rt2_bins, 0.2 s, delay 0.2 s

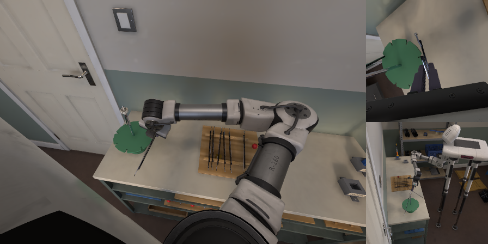R 537 349 194, 25 31 -92, 17 -95 -27, 8. Base. Head 30 47. Camera 239 40 708, 59 34 -73, 50 -87 0

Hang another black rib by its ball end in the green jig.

0 104 162 139 148 97 116 254 128 128 128 128 128
